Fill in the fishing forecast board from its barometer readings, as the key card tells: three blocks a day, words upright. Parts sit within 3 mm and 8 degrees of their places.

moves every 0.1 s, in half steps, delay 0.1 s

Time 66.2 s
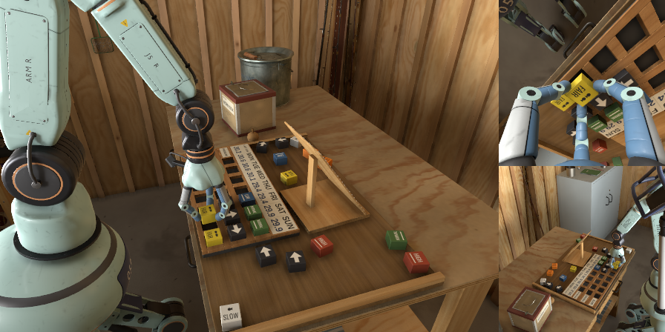C532 R471625406500600500586500551039t500473646i525514646m476513647e424490397

hold
R500506500500502500500
R500512500500504500500
R500514500
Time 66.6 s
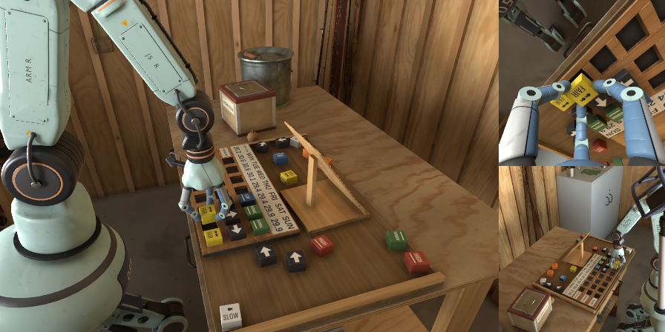C532 R471626406500600500587500550039t500472646i525514646m476513647e425490397

R502514500500502500500
R500516498
R500516498
R500514500
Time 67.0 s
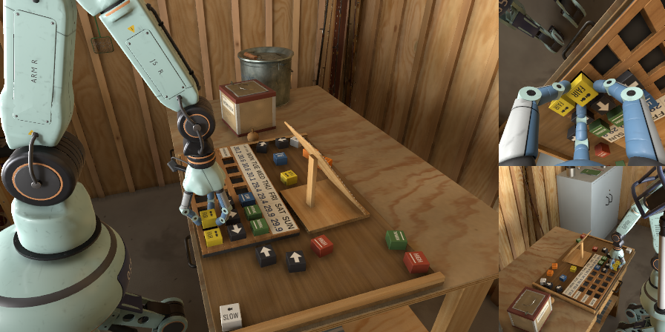C532 R471629406500600500587500549039t500472646i525514646m476513647e428491398

R500512500t500503499i496499499m504498499
R500508500t500501500i499500500m501499500
Rt500499500i501501500m499501500
Rt500497500i503501500m497501500
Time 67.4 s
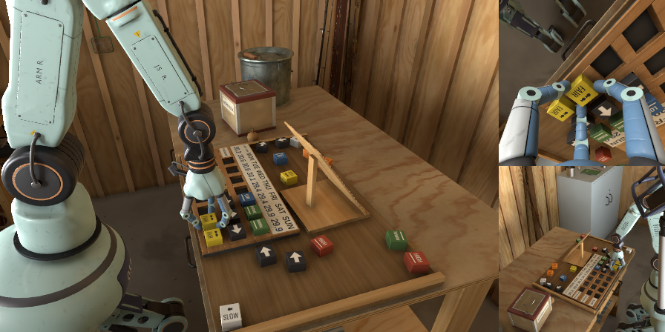C532 R471631406500600500587500549040t500472646i525515646m476513647e431492398

Rt500497500i503501500
Rm498501500
Ri501500500m498502500
Rt500499500
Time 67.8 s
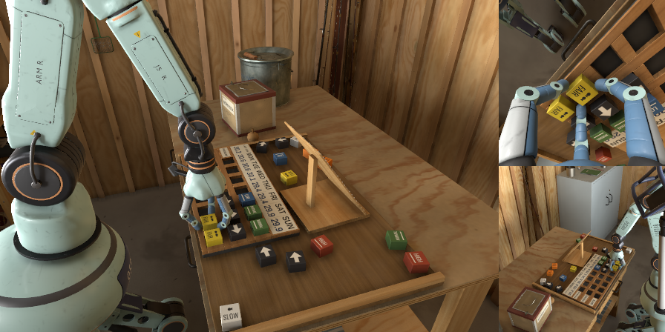C532 R471631406500600500587500549046t500469647i528516647m472515647e431492398

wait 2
R500482500
R502462493500502500500
R508454467500508500500m501500500
R517456436500516500500t500498500i501501500m499501500
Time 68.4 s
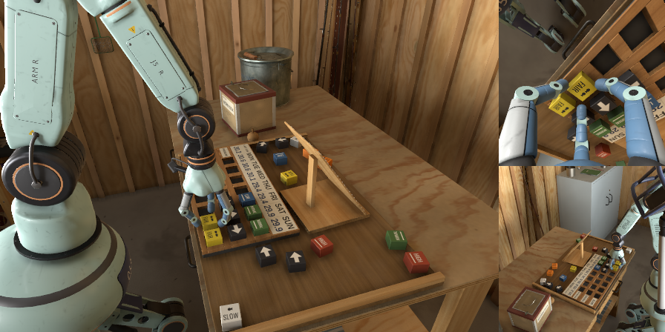C532 R472629406500600500587500548048t500468647i528516647m472516647e427491397

R523472414498524500500
R526490400498530500500t500498500
R527498396498534500500i501501500
R527500394498534500500
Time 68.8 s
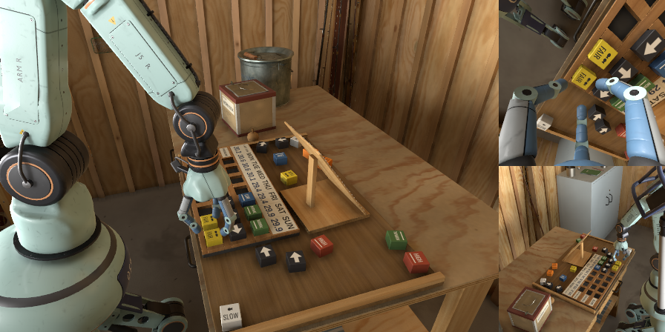C532 R476621388500600500594500533050t500467647i529516647m471517647e423489395

R527500394498534500500
R527502396498534500500
R526504398498532500500
R523506405498530499500
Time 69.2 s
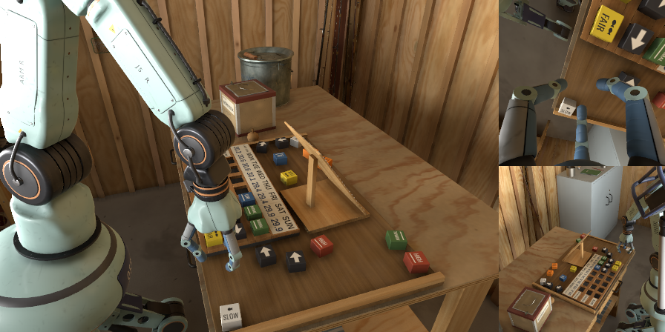C532 R482621366500600501600500508051t500466647i529517647m471517647e431492390

R520512423498522499500
R515518445498514500500
R511522464
R505522480
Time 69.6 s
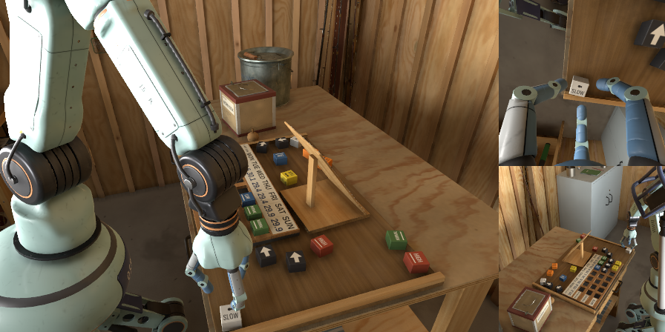C532 R486623349500600500600500491051t500466647i529517647m471517647e439495382

R502516491
hold
hold
hold
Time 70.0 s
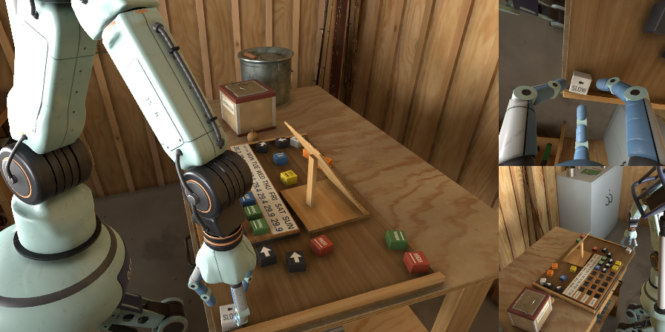C532 R487626346500600500600500491051t500466647i529517647m471517647e442497380

R500508500
R500514500500502500500
R500520500
R500524500
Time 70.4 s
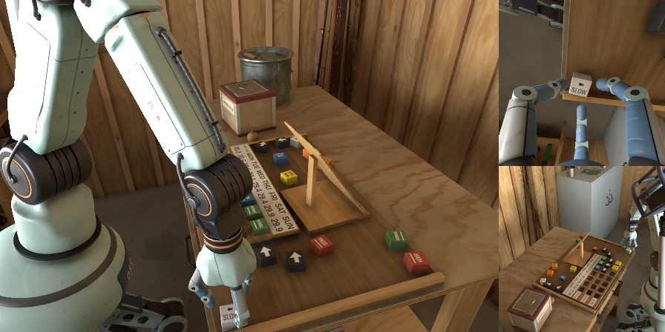C532 R487628346500600500599500490051t500466647i529517647m471517647e443498379

R500526500
R500524500t500505500i496498500m505497500
R500518500
R500510500t500505500i496498500m505497500
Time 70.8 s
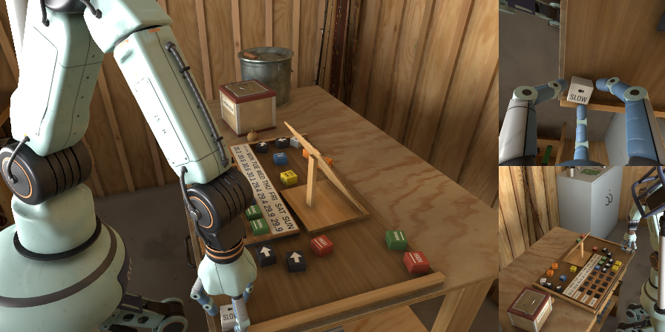C532 R487634346500600500599500490047t500468647i528516647m472516647e446500377

Rt500505500i496497500m505498500
Rt500505500i496497500m505498500
Rt500499500i500499500m505497500
Rt500501499i497499499m503499499
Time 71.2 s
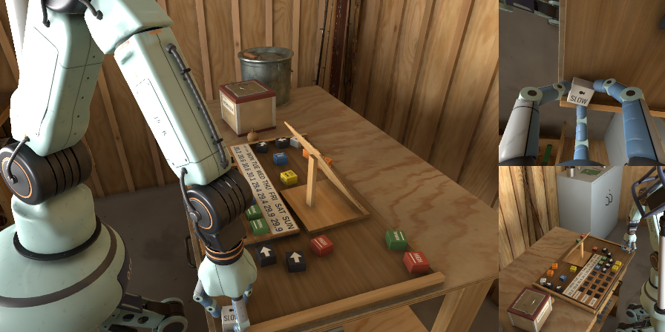C532 R487634346500600499599499490040t500473647i525514647m474514647e447500377

R499502502t500504499i494498498m506497498
R499488502t500505499i494497498
R499466504
R497442513502504500500
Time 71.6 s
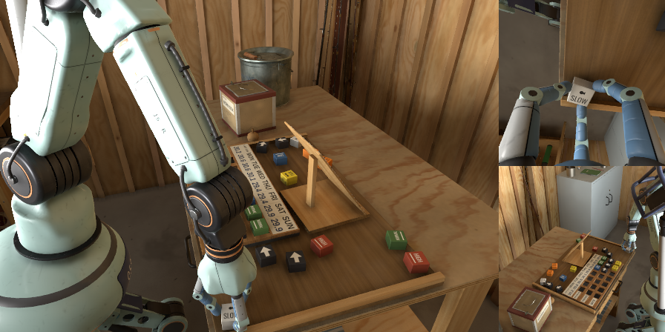C532 R487633346500600499599500490038t500474646i524514647m475514647e446500378

R491430529500510500500t500502499
R484446558500528500500i495499498m506497498
R480466584500548500500
R475484595502560501500
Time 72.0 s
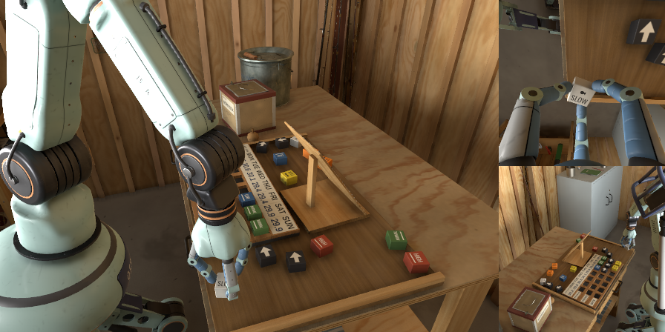C532 R484620356501600499597499475037t500475646i524513646m475514646e435493385

R474496600502564501500
R476500599502562500500
R476500599502562500500
R474500600502562501500
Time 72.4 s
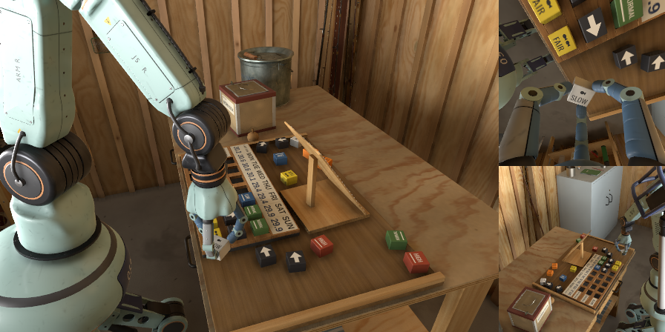C532 R479618377501600499575499434037t500475646i524513646m475514646e425490393

R474502600502564501500
R474502600502564500500
R474500600502564500500
R475502595504560501500
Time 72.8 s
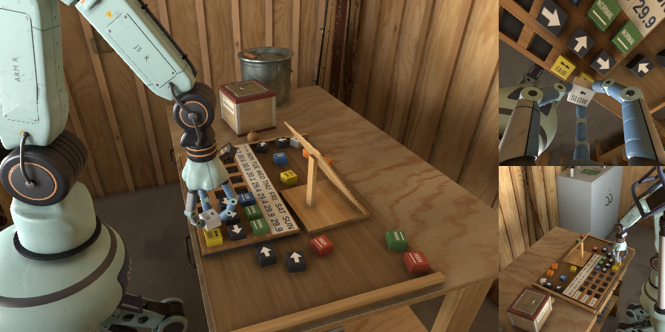C532 R473619398500600499537499407037t500475646i524513646m475514646e419488395

R477506588504552501500i495500499m506499498
R481510573502538501500
R487514555502522500500
R492518535502510500500
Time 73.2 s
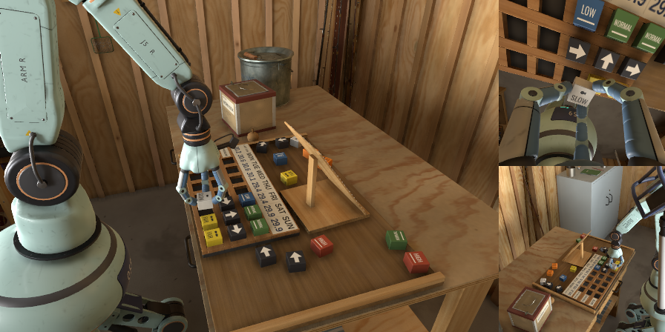C532 R469620415500600499504499400037t500475646i524514646m475514646e419488396

R495520520
R498518509
R500514502
R500508500
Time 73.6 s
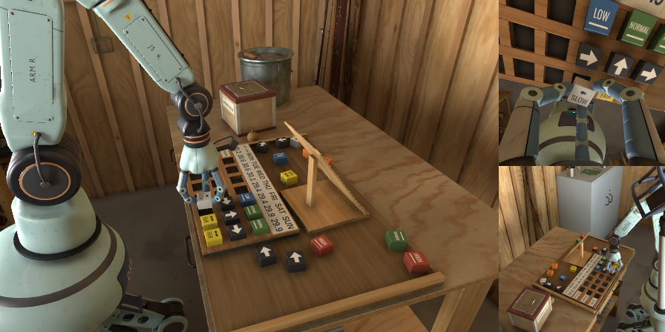C532 R468624419500600500501500400037t500475646i524514646m475514646e423489398

R500504500
R500502500
hold
hold
R498502500500492500500
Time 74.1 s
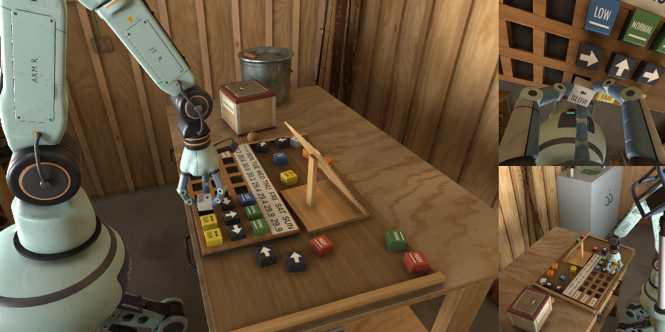C532 R468625419500600500501500400037t500475646i524514646m475514646e424490399

R498504500500482500500
R499506502500480500500
R497510503500484500500
R498512500500490500500
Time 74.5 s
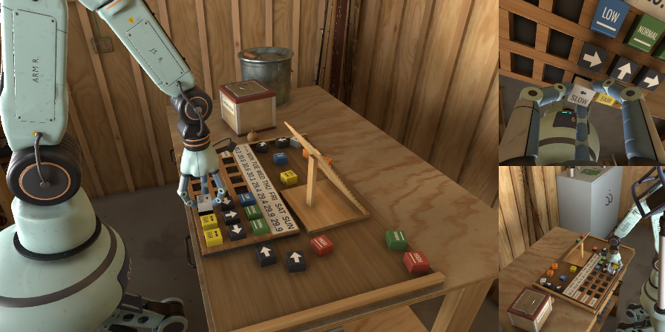C532 R468626420500600500511500401037t500475646i524514646m475514646e424490399

R500514500
R500516500500498500500
R500516500
R500514500t500501500
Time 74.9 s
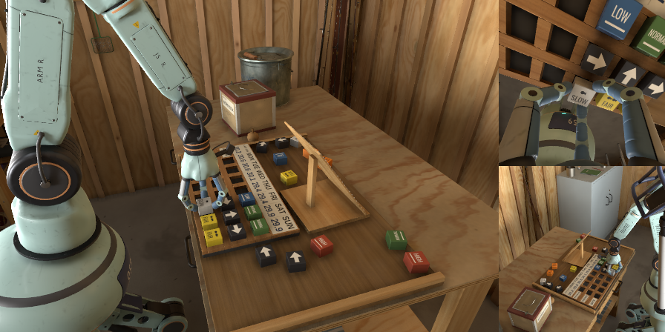C532 R467629420500600500516500401037t500475646i524514646m475514646e427491400

R500512500i496499499m505499499
R500508500i499500500m502500500
Rt500499500i501501500m499501500
R500502500t500498500i502501500m498501500
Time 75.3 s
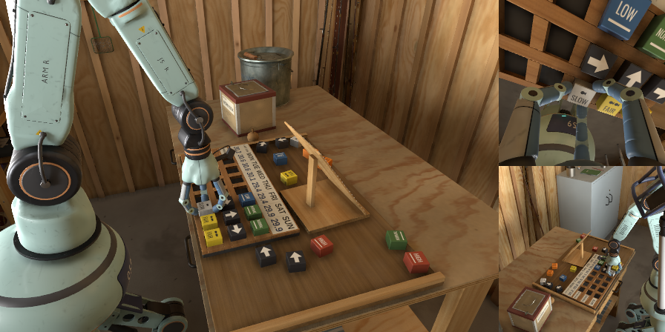C532 R467631420500600500516500401038t500475646i524514646m475514646e430492401

hold
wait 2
Rm501499500
R500494500
R500478500i501501500
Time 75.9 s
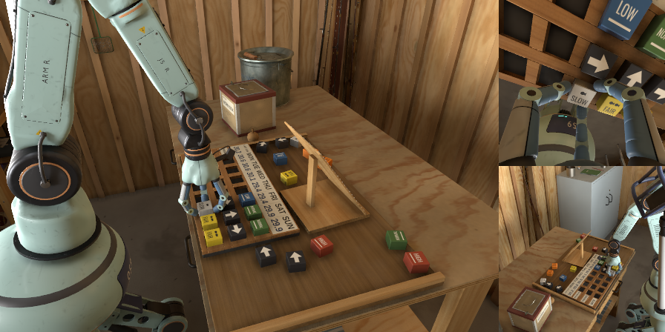C532 R467631420500600500516500401041t500473646i526515646m474515646e430492401

R507462494500504500500i500501500m501500500
R519452479500512500500t500498500i499500500
R538456461500526500500
R554472445500546500500t500498500i500499500
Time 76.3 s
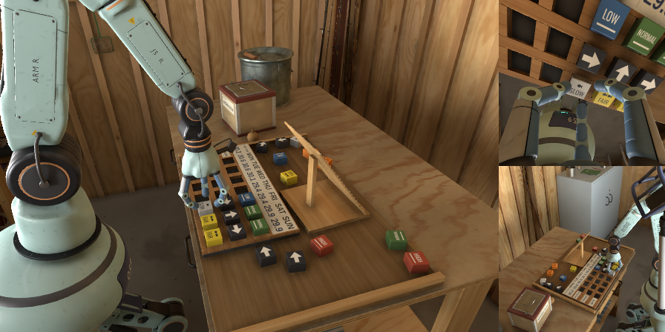C532 R468626419500600500514500401041t500473646i526515646m474514646e424490398

R562488435498562500500t500495500i504502500m496502500
R565498432498568500500t500495500
R567500429500570500500m496502500
R567502429500570500500
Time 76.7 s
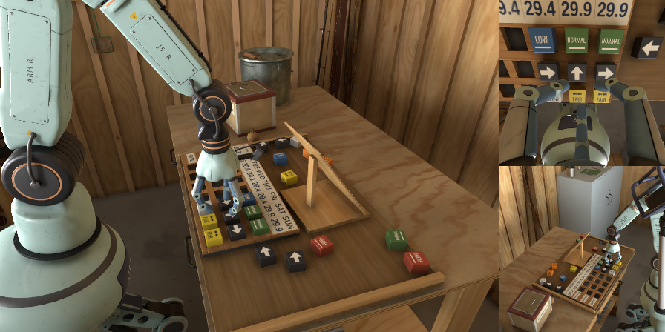C532 R480620406500600500477500403045t500469646i527515646m473515646e427491397

R565504432498570500500
R560506437498564500500
R554510443498556499500
R542518456498538499500
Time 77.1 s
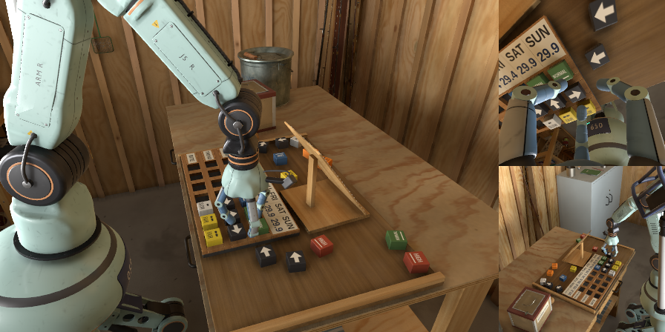C532 R494621391499600501431500427051t500466646i529517646m470517646e437494394

R529522470498522499500
R516524483498510499500
R506522492500504500500
R501512498
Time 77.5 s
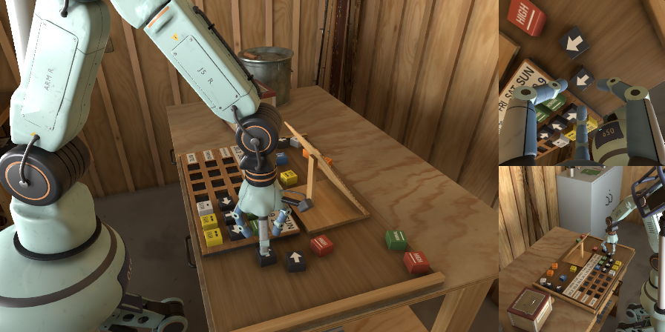C532 R502625383500600500415500447051t500466646i529517646m470517646e445498392

R500504500
hold
hold
hold
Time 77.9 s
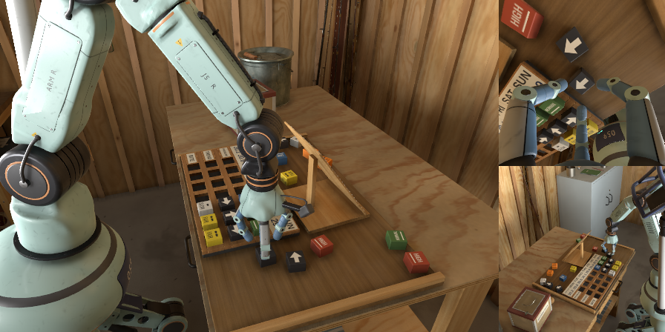C532 R502627382500600500415500448051t500466646i529517646m470517646e446499392

R500506502500498500500
R499514502
R499520502500498500500
R498522500
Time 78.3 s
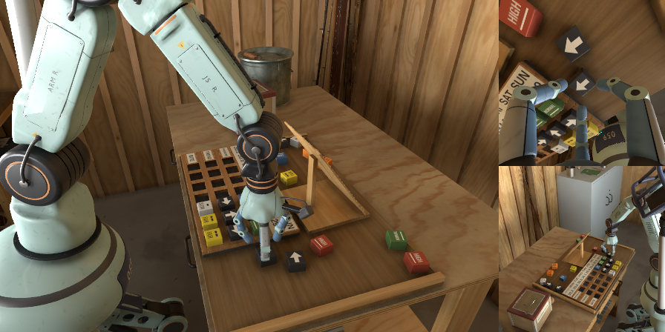C532 R502629383500600500415500447051t500466646i529517646m470517646e447499392

R500524500
R500524500t500504500i496498500m504498500
R500516500
R500508500t500504500m504498500
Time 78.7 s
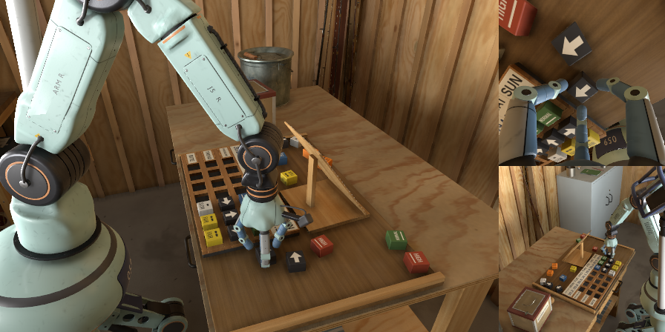C532 R502634383500600500416500446048t500468646i528516646m472516646e451501391

Rt500504500i496498500m504498500
Rt500504500i496498500m504498500
Rt500504500i496498500m504498500
Rt500501499i498499499m502499499
R500498500t500503499i495497498m505497498
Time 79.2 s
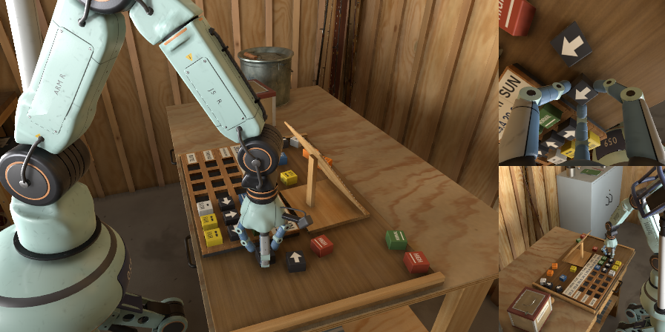C532 R502634383500600500416500446040t500472647i525514647m475514647e451502391

R500482500
R499462502500498500500
R491442515500492498500
R485430531500482500500
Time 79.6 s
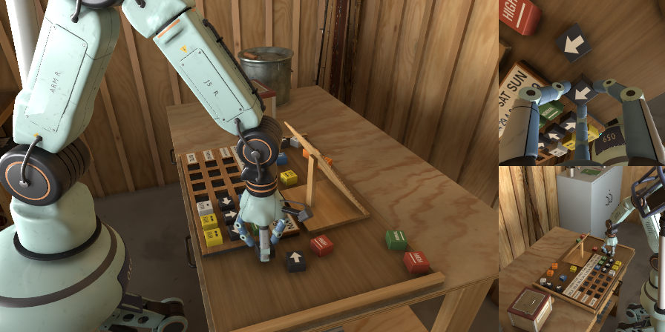C532 R502629383500600500416500445040t500472646i524514646m476514646e448500392

R472444553500458500500
R464470571500438500500
R463488580500428500500
R462498578500428502500
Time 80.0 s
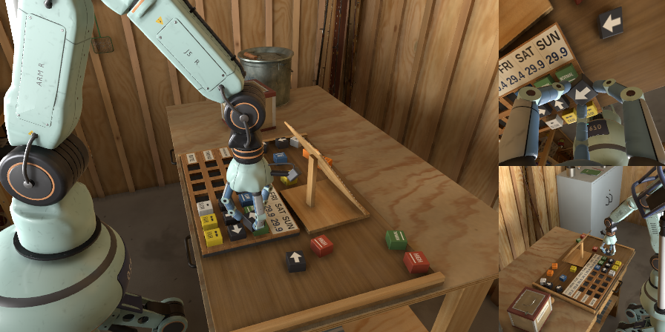C532 R496619396501600500440500420040t500472646i524514646m476514646e436494395

R459500581500426502500
R461500580500426500500
R459500581502426500500
R461500580502430501500
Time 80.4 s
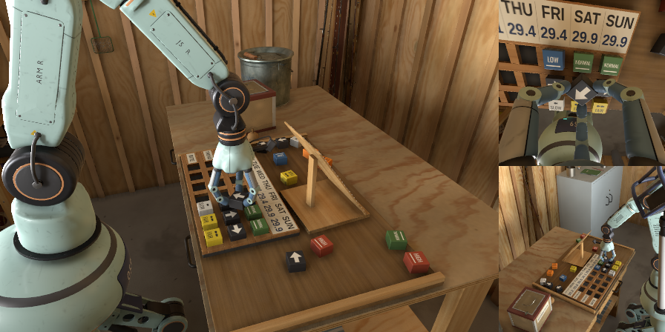C532 R487619413501600499492499400040t500472646i524514646m476514646e431492399

R462502578500430502500
R463506573500434502500
R468510562502450501500
R475514550502468500500
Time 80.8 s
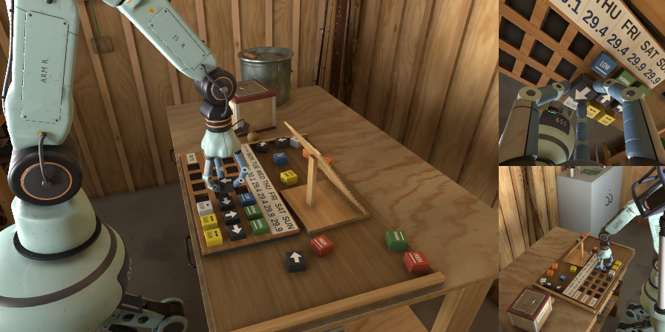C532 R479619430500600499541499409040t500472646i524514646m476514646e428492401

R485520531502484500500
R492522517
R496518507
R499512502
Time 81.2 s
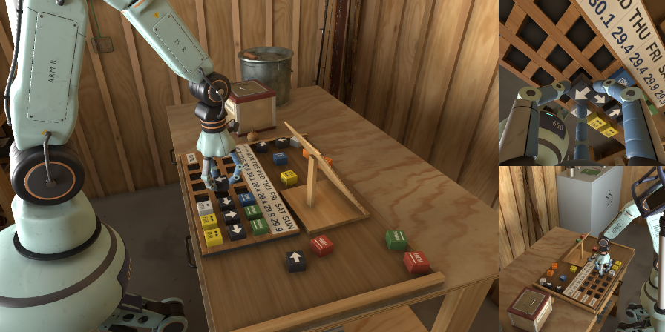C532 R476623435500600500551499414040t500472646i524514646m476514646e431493404

R500508500
hold
R500502500
hold
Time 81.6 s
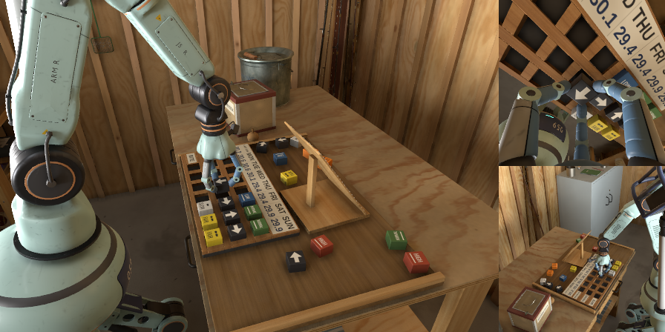C532 R476625436500600500551500414040t500472646i524514646m476514646e432493405

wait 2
R500506502
R500510502
R500514502
R500516500
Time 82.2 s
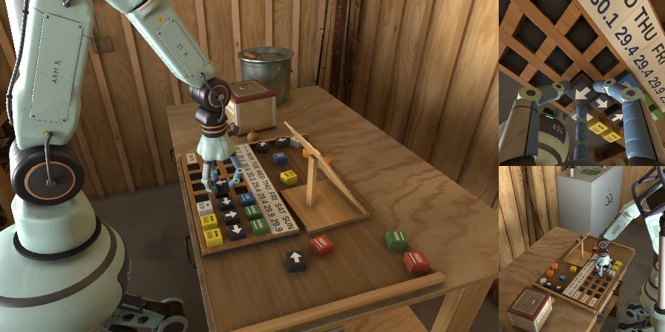C532 R476626436500600500551500414040t500472646i524514646m476514646e433494406

R500516500
R500516500
R500514500
R500512500t500502499i497499499m503498499
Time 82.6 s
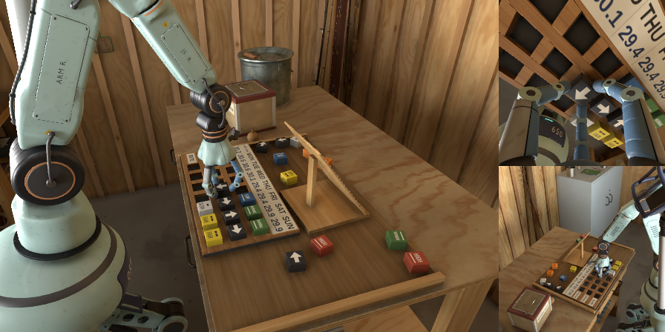C532 R476629436500600500551500414040t500472646i524514646m476514646e436495408

Rt500501500i499500500m501499500
R500504498t500499500i501501500m499501500
Rt500497500i503502500m497502500
Rt500497500
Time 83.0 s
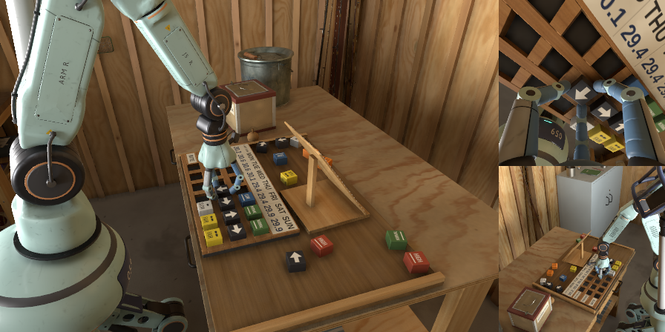C532 R476631436500600500551500414041t500472647i525514647m475514647e437496408

Ri502501500
hold
R500496502t500499500
R500480502
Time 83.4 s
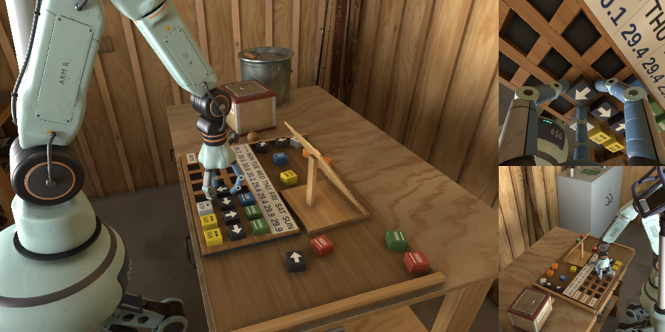C532 R476632436500600500551500414046t500469647i527516646m473516647e437496408

R504462507500498500500
R524454529500492500500
R546456552500488500500t500498500i502501500m498501500
R563472571500482500500
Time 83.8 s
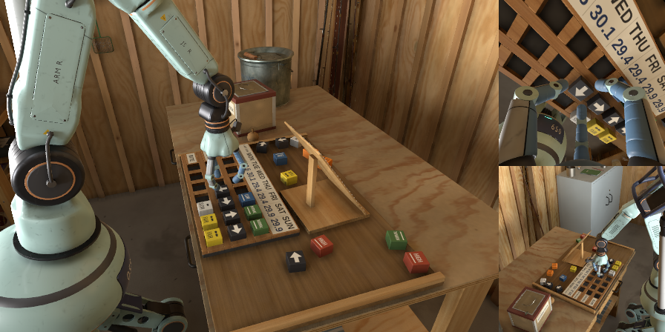C532 R479623440501600500554500416047t500468647i527516646m472516647e434494407

R572490579500476500500
R573498583500474500500
R573500583500474500500
R573500583500476500500
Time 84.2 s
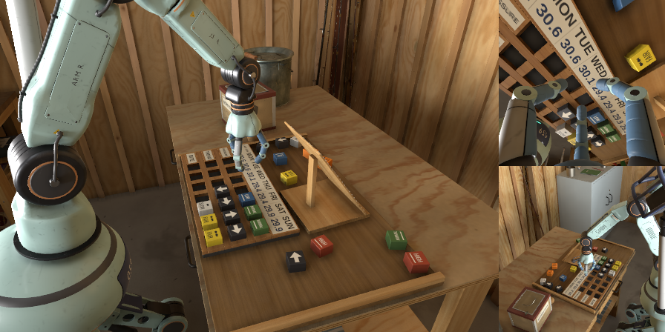C532 R495621457500600499568500427051t500466647i529517647m471517647e442500415

R573502583502476500500
R570504579502476500500
R568506573502478500500
R555510560501484498500
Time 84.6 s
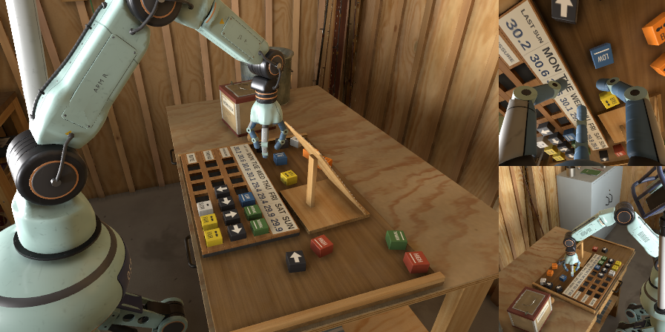C532 R510621475499600499580500440051t500466647i529517647m471517647e453512426

R540516545501490498500
R526520528501494498500
R514524515
R506516507
